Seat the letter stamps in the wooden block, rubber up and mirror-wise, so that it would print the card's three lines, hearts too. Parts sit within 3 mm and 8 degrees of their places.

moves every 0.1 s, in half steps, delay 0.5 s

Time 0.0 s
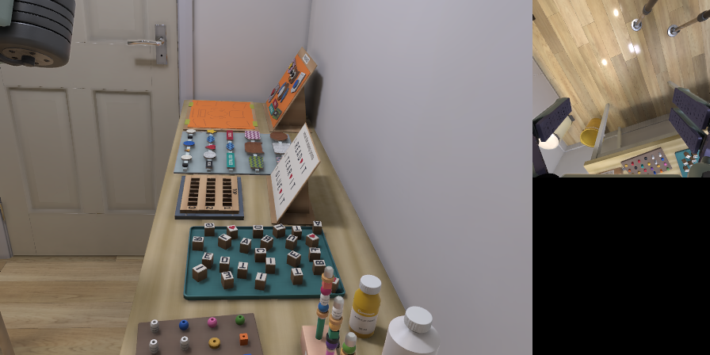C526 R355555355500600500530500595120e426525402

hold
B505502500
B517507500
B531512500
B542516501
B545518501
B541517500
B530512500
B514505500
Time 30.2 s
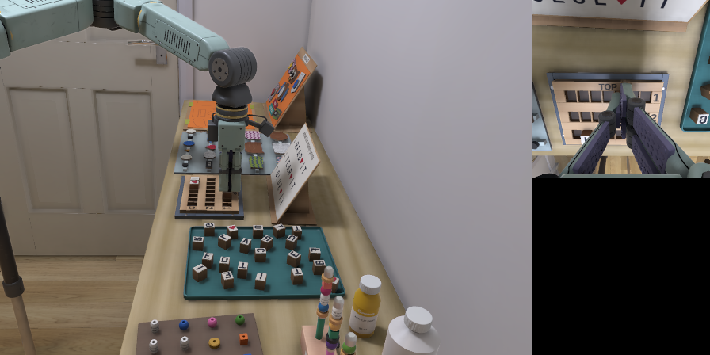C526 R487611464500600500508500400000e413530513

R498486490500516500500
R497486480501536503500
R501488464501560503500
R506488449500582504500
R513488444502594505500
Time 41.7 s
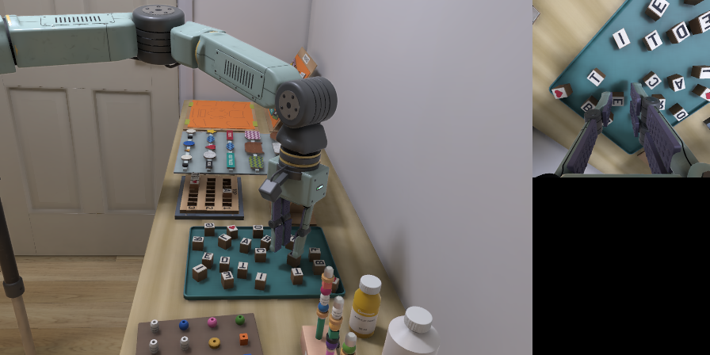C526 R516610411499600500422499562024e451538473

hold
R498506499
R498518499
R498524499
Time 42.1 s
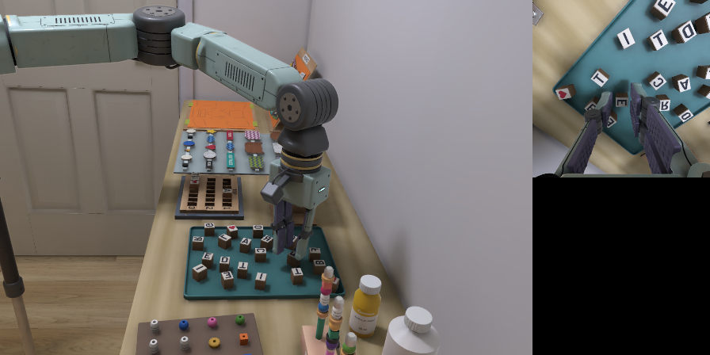C526 R517610410500600500422500562024e452539472

R500520500
R500512500
hold
hold
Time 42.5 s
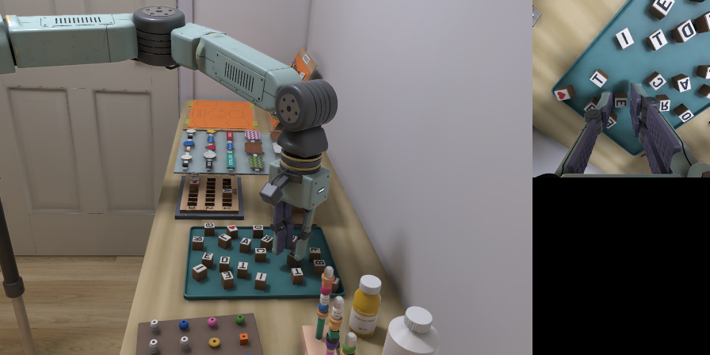C526 R516611410500600500422500563024e451539472

R500500500500500500486
hold
hold
hold
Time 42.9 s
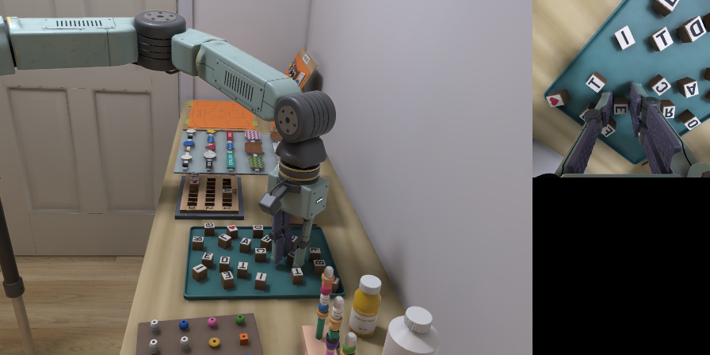C526 R516615410500600500422500563024e452541472

hold
hold
R502498501
R500488500
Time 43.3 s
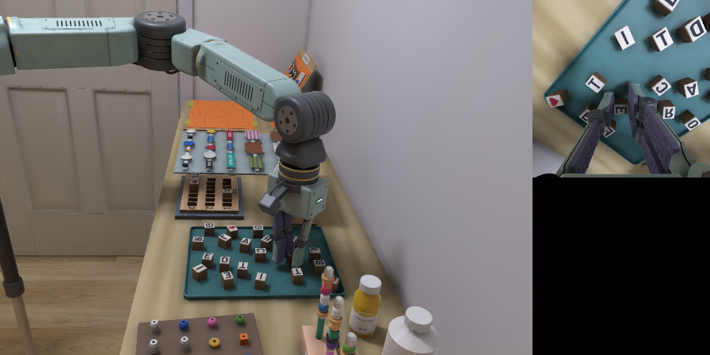C526 R516615410500600500422500563019e452541472

R500478500
R500470500
R498468504
R488476514500494500500
R476484528500488500500
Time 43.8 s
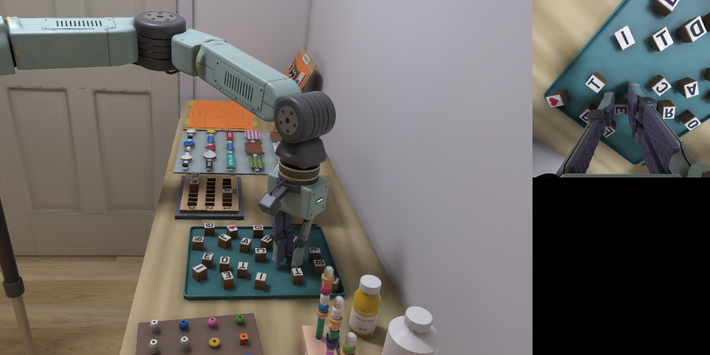C526 R516615410500600500422500563018e452541472

R458484550500480500500
R443482567500474500500
R434486576499470502500
R429490580501468503500
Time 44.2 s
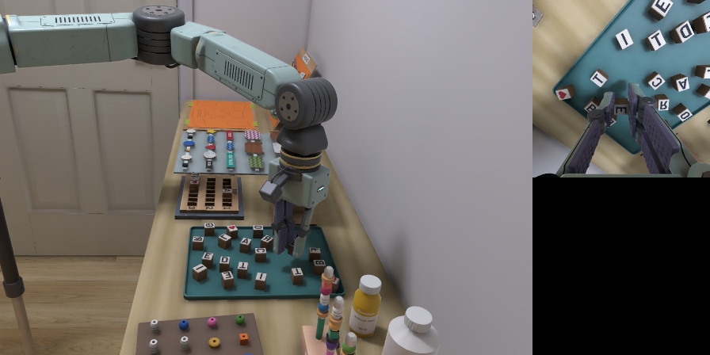C526 R516609410500600500422500563018e451538472

R427494584501468503500
R428496582499468502500e426494574
R427500584499466502500
R428502582501468503500
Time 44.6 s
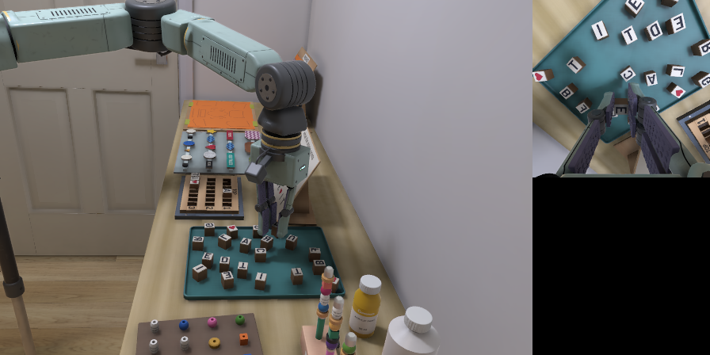C526 R507605420501600500414501551018e444534485

R427506584501468503500
R428508582499468502500
R441512571499472502500
R452514558501476503500
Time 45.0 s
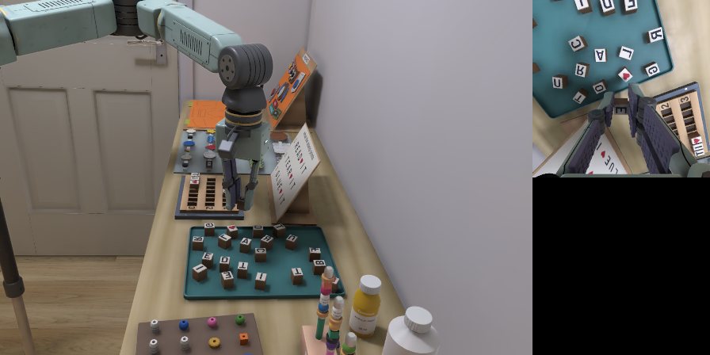C526 R491603438501600500404501529018e428531502

R467512537502486501500
R480508521502492501500
hold
R499502502
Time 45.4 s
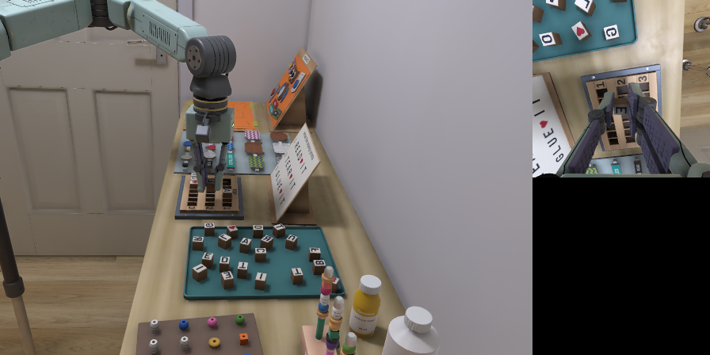C526 R476604455501600499400501505018e408530515

hold
hold
R500512500
R500524500
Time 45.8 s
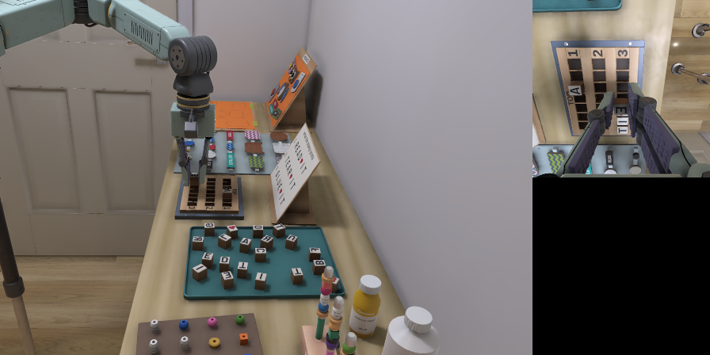C526 R468607464500600500400500493018e398529519

R500526500
R500520500
R501510498
R500506500
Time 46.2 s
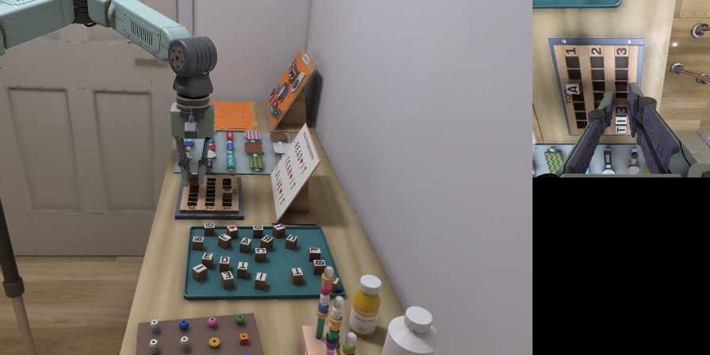C526 R467607465500600500400500492018e398529519

hold
hold
R499506502498498499500
hold
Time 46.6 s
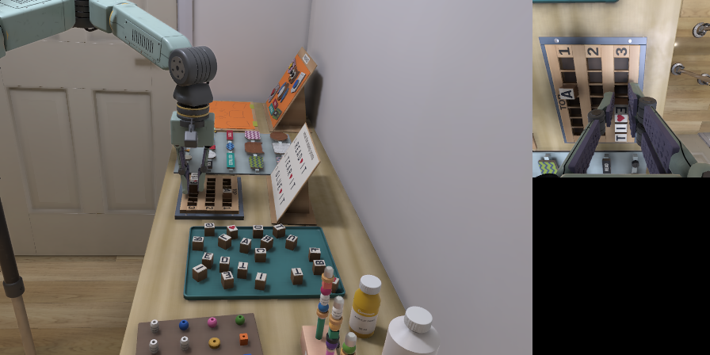C526 R467612465500600500400500492018e398532520

R499506502500498500500
R500506500
hold
hold
R500506500499500502510
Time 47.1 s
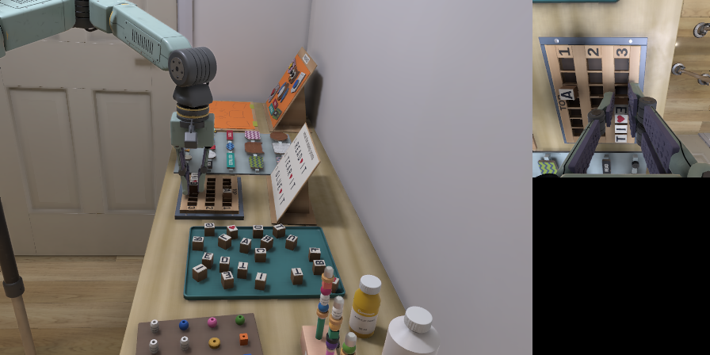C526 R467612465500600500400500492018e398532520

R500506500499500502506
hold
hold
R499490502
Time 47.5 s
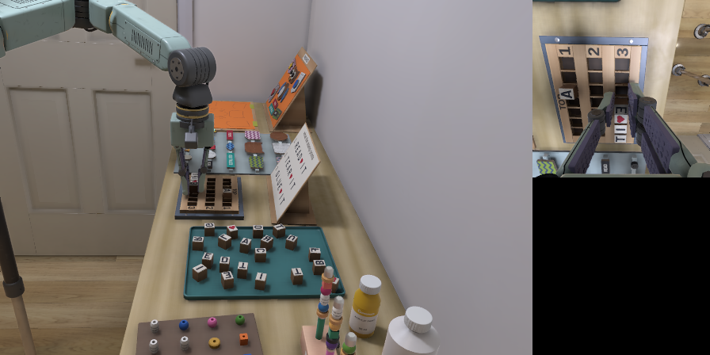C526 R467612465500600500400500491018e398532520

R500474500
R500472500500500500476
R500486500
R500498500
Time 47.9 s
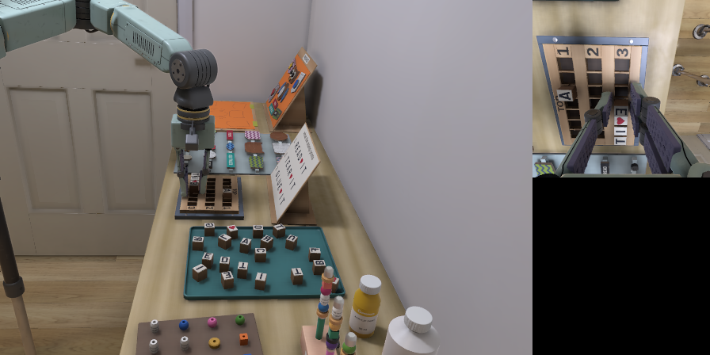C526 R467613464499600500400499491024e399532520

R500500500
hold
hold
R500512500
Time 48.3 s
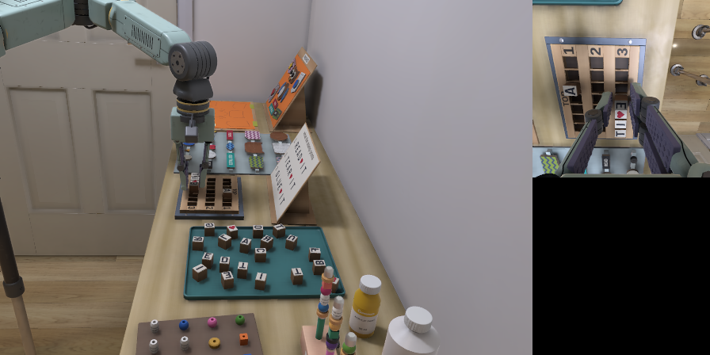C526 R467609465500600500400500491021e398530519

R500534500
R500538500
R500524500
hold
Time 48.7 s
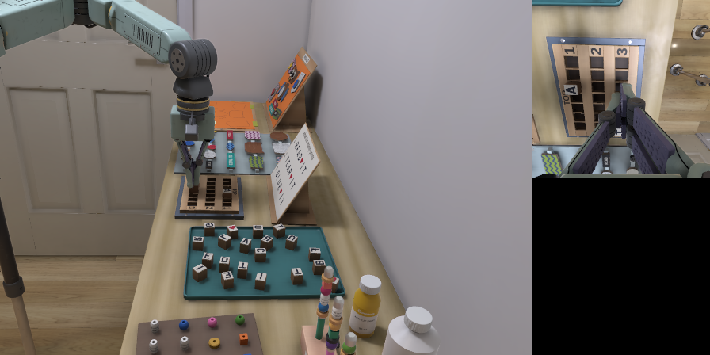C526 R467608465500600500400500491000e398530519

hold
R500506500
R501492498498502499518
R506484485498516499500
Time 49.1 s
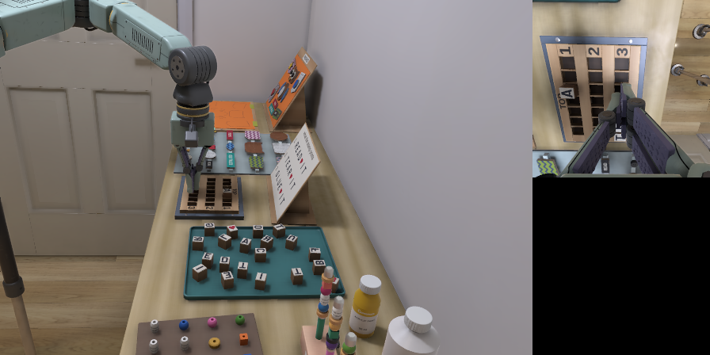C526 R467611465500600500400500491000e399531519

R509478466498532499500e526502489
R518482439500556500500
R525486416500576500500
R527488404500584500500
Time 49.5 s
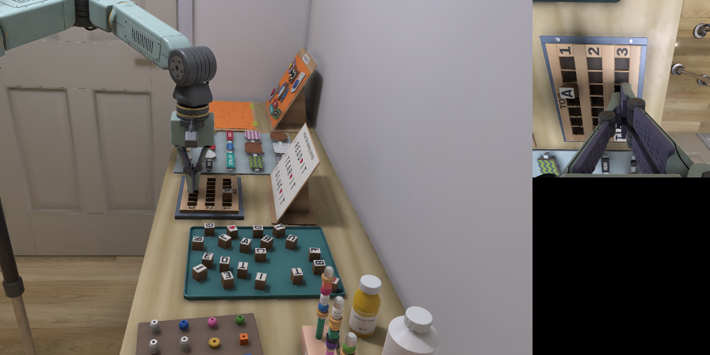C526 R467611465500600501400500491000e399531519

R527492399500588500500
R528498398500592500500
R529502396500592500500
R529506400500590500500
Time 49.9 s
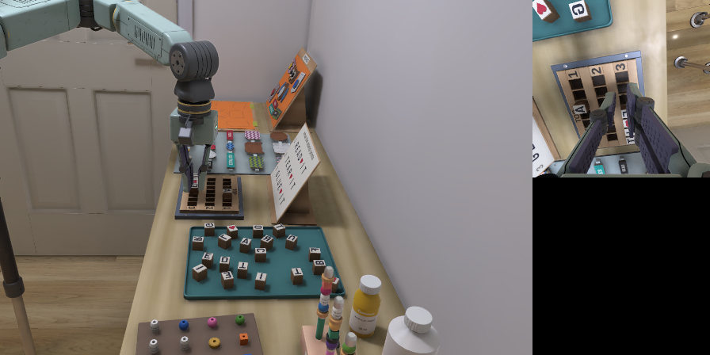C526 R469608459500600500400500509014e404531517

R528510402498588499500
R524514415498576499500
R519514429498564499500
R512512455498544499500
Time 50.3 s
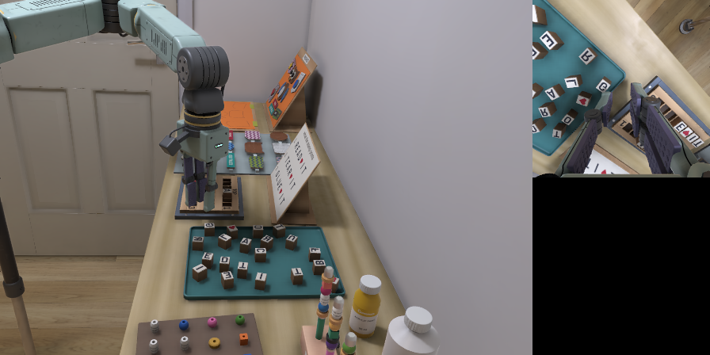C526 R476606435500600500433500574024e423532507

R508510477500524500500
R503506490500510500500
hold
hold
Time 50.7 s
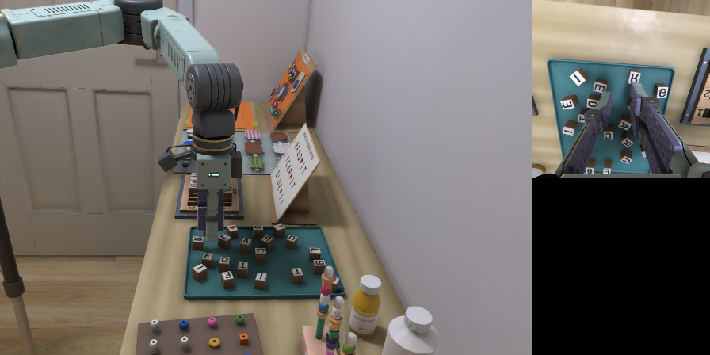C526 R482608414499600500491500600024e438535492

hold
R500510500
R499522502
R499524502
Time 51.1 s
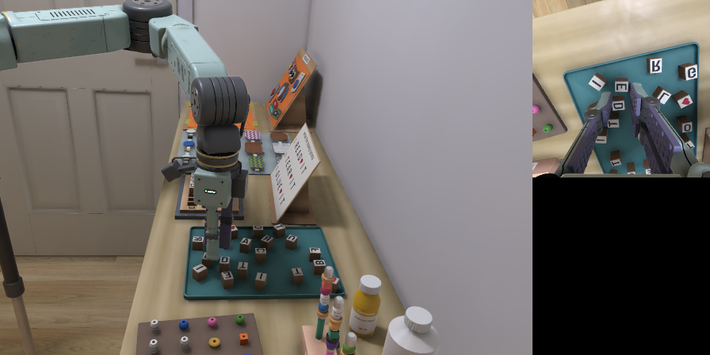C526 R484610407499600500514500599024e443536486

R502518501501500498486
hold
R500502500
hold
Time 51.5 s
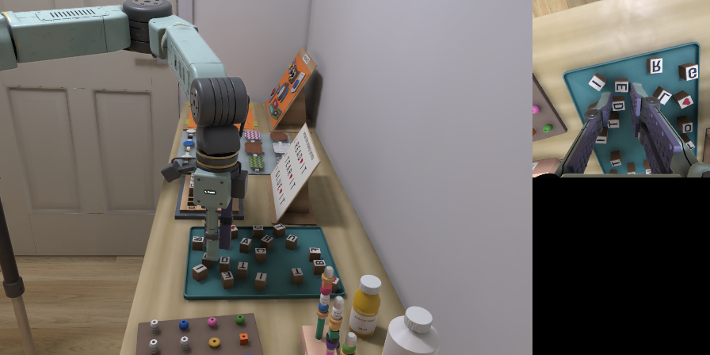C526 R484611407499600500514500599024e443537487

hold
hold
R500498500
R500488500
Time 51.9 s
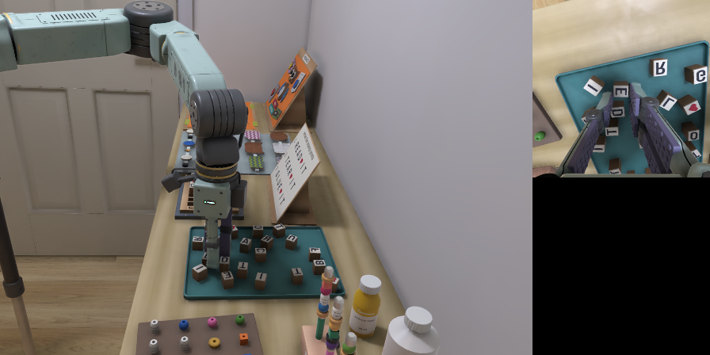C526 R484615408500600500514500599022e443539486

R500478500
R500472500
R499470502499498502500
R497474514499486502500
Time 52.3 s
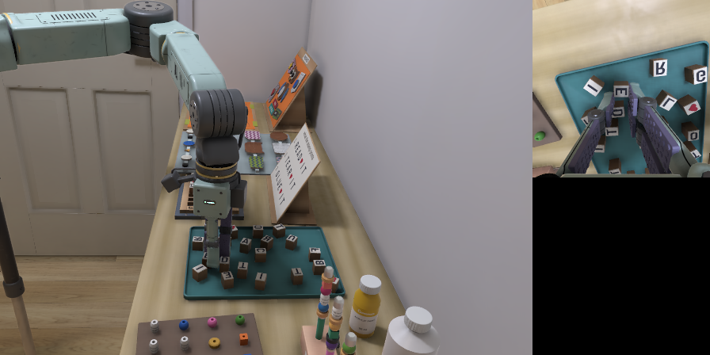C526 R484615408500600500514500599018e443539486

R497480532500468500500e478492529
R492484559500446500500e463492546
R489484578500426500500e449488559
R488486593500414500500
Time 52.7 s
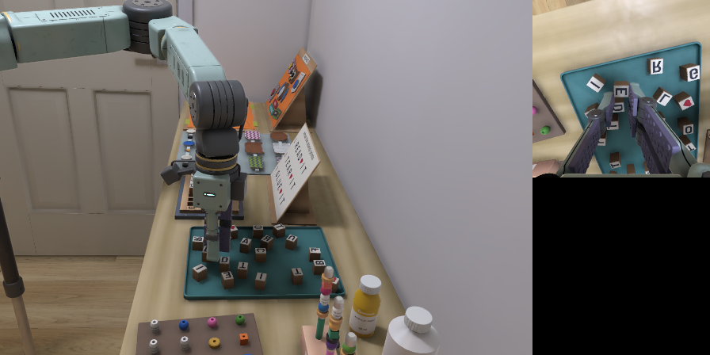C526 R484611408500600500513500599018e443536487

R487492595500414500500
R488496597502410501500
R490498598501408503500
R488502597500410500500
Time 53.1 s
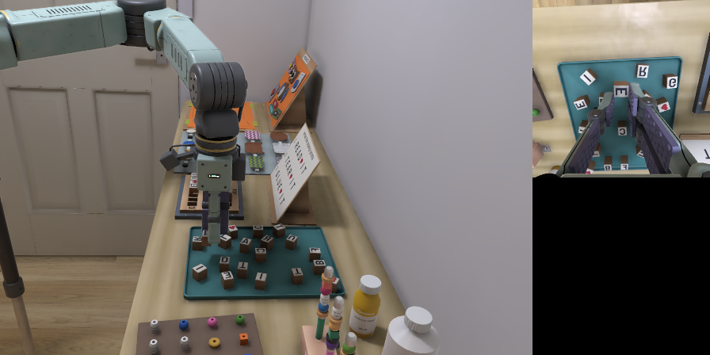C526 R483606415500600500490500599018e438534492

R486508596500412500500
R488512584500422500500
R493514566502436501500
R496512543502458501500
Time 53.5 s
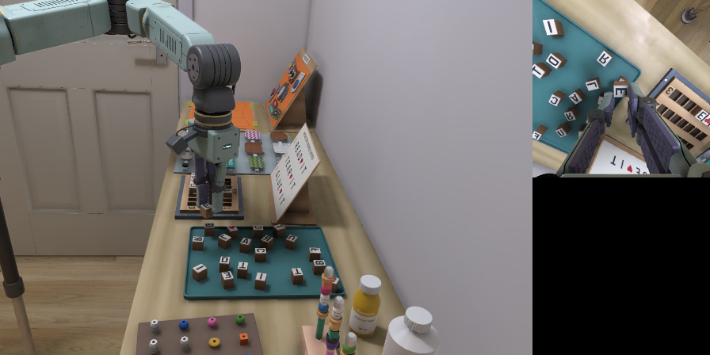C526 R481604433501600500437501577018e424531506

R497510523500476500500
R499506511500490500500
hold
hold
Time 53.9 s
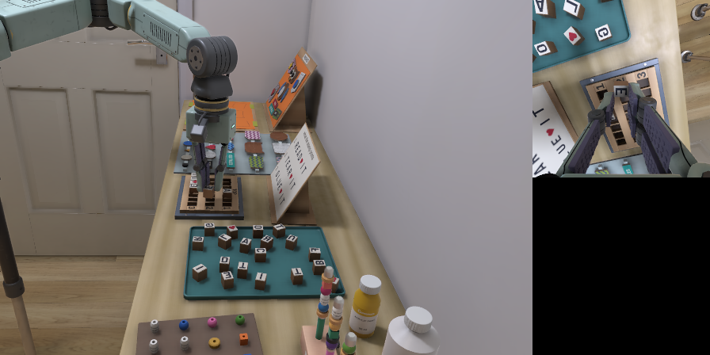C526 R477605456500600499401500515018e410530514

hold
R498510499
R498522499
R498524499
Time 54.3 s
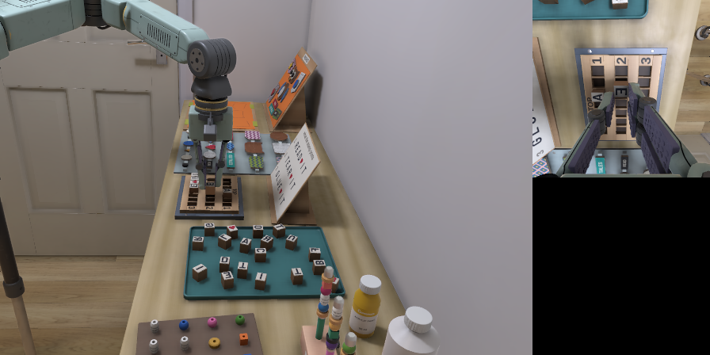C526 R477607462500600500400500493018e406530516

R500518500
R500510500
R500506500
R500504500500498500500
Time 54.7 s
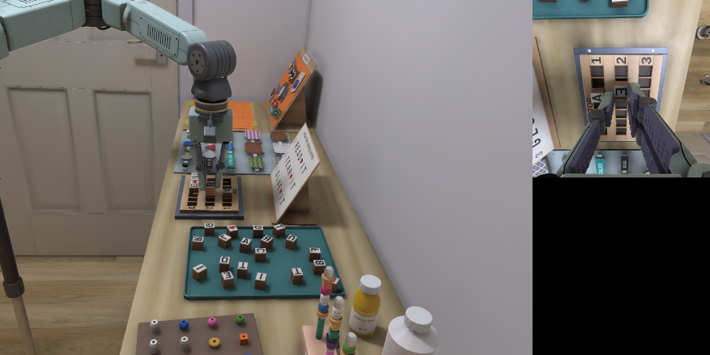C526 R477609462500600500400500493018e406530516

hold
hold
R500504500500500500510
R500504500500500500506
hold
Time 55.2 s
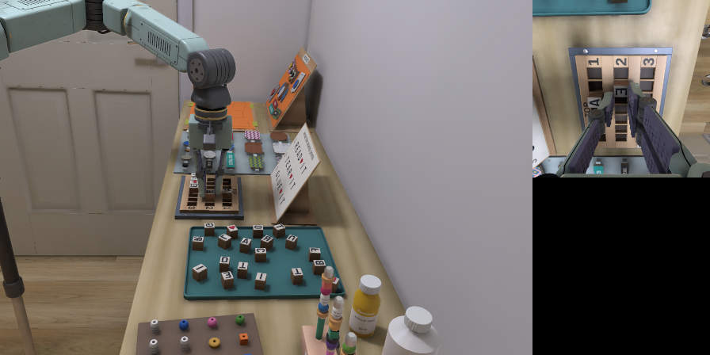C526 R476612462500600500400500493018e406532516

hold
R500498500
R500486500
R500474500500500500476
R500478500
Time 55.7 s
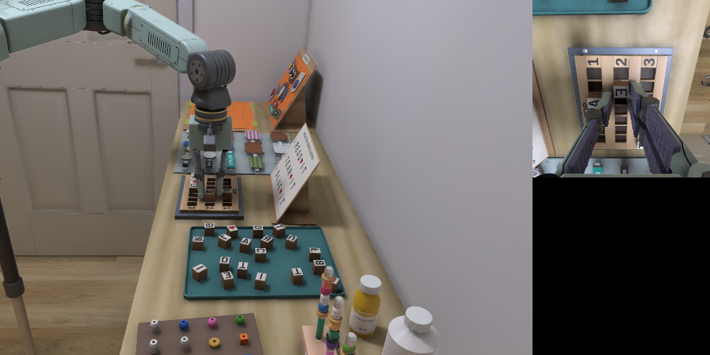C526 R477612462500600500400500492024e406532516

hold
hold
hold
hold
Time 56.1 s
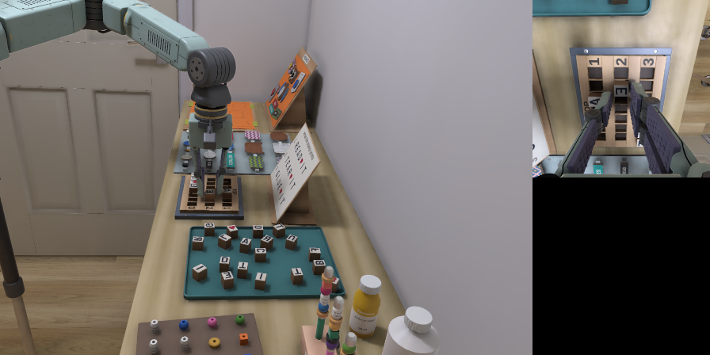C526 R477610462500600500400500492023e406532516

R500504500
R500524500
R501540498
R499530497
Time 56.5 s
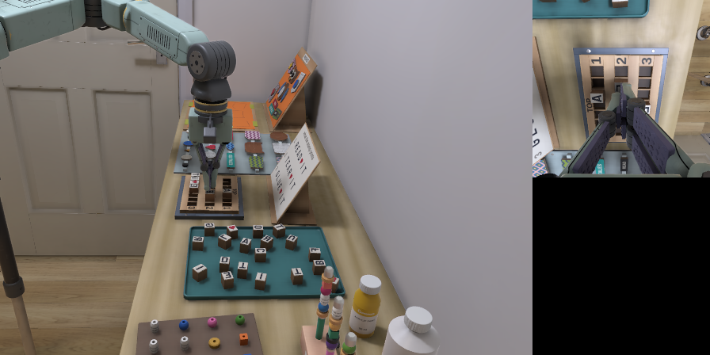C526 R477608462500600500400500492000e406530516

hold
R498524499
hold
R498520499
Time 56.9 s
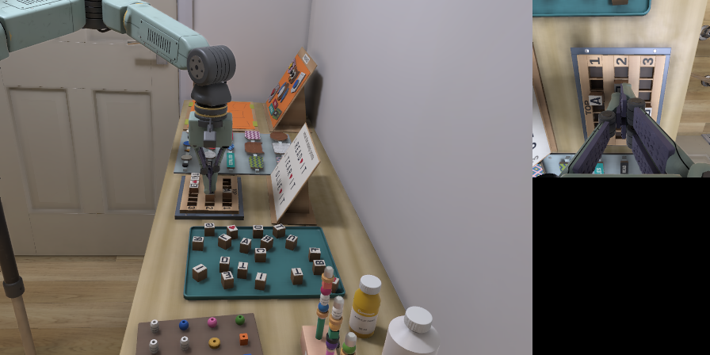C526 R477611462500600500400500492000e406531516

R498506499
R500490496502500501518
R505482482502496501500
R514478464500490500500e527498487
R534482443500482500500
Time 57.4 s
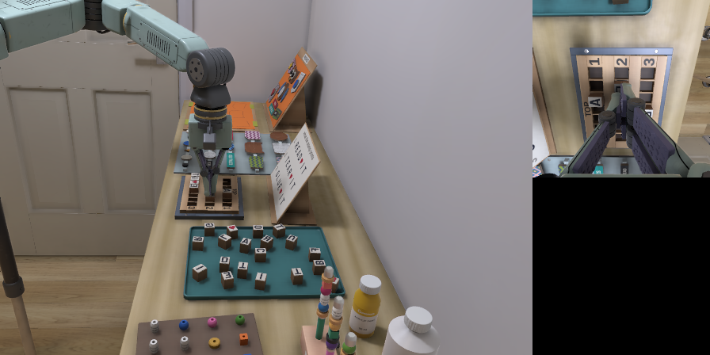C526 R477611462501600499400501492000e406532517

R553486428500476500500
R570490421500472500500
R580494424500470500500
R589502429500470500500
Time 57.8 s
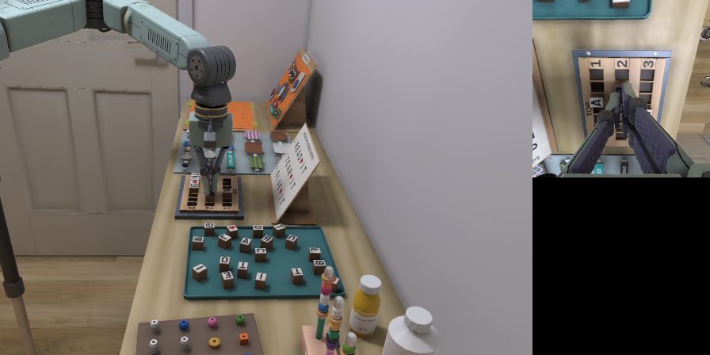C526 R477610461500600500400500491005e407531516

R591510437501472498500
R582514455501476498500
R568516472499480497500
R548514489499486497500
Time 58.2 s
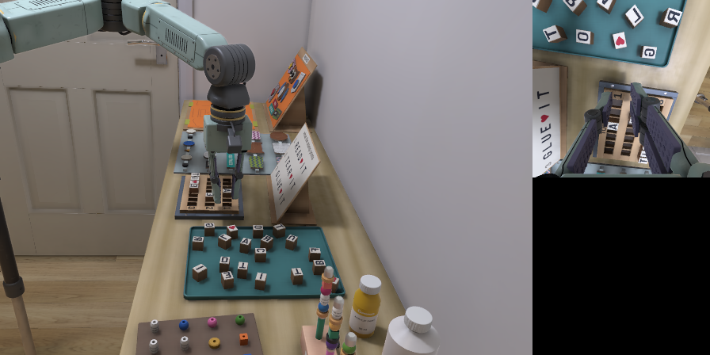C526 R488606446500600500403500475024e422531507

R530512498501492498500
R512506502501496498500
hold
hold
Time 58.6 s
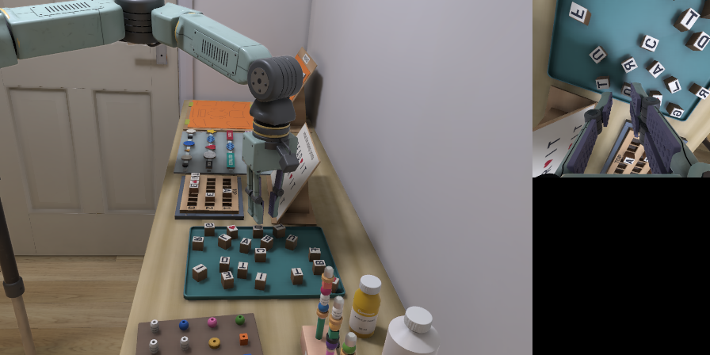C526 R507608433499600500411499455024e439533491

hold
R500512500
R500522500
R500524500
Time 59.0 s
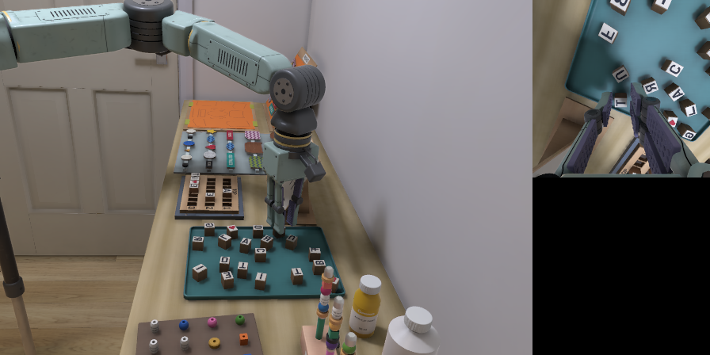C526 R514610431499600500414500448024e444536485

R500518500500500500486
hold
hold
hold
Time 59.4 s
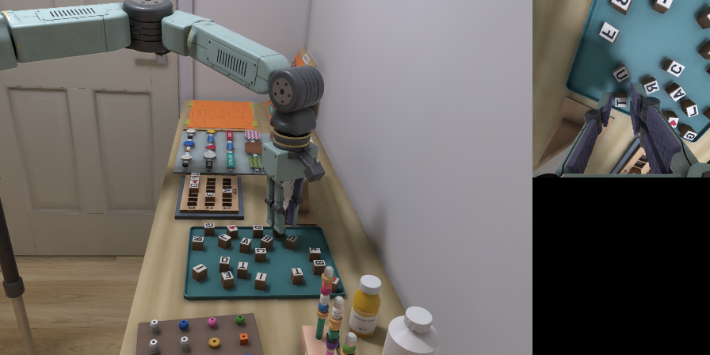C526 R514611431500600500415500448024e443536486

hold
hold
hold
R500488500
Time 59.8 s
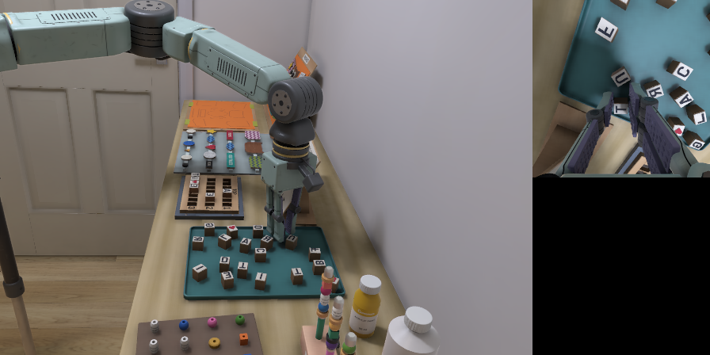C526 R514615431500600500415500448019e444538486

R500478500
R500470500
R497468501
R484472510500506500500
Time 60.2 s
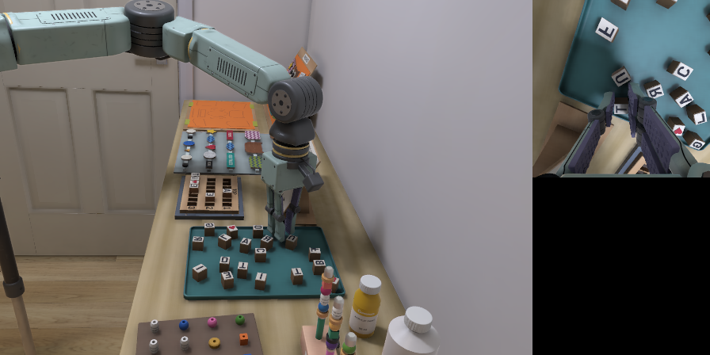C526 R514615431500600500415500448018e444538486

R465476520500514500500
R439480536499524502500
R413482550499532502500
R398488558499536502500
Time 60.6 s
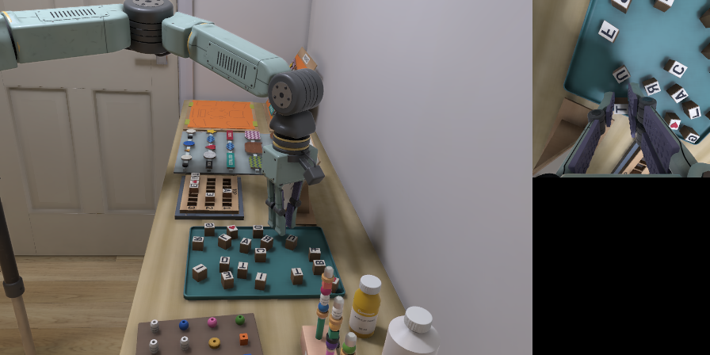C526 R514611431500600500415500448018e443536486

R396498557499538502500
R405508552501534503500
R427514541501526503500
R449516528501520503500
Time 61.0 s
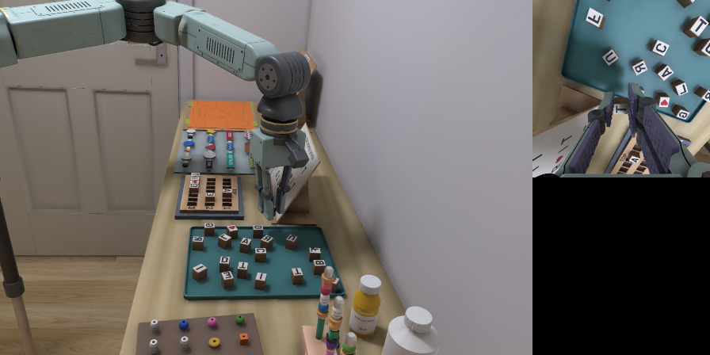C526 R506605436500600500410500457018e437532493

R474514516499512502500
R490508506
R497504501
hold
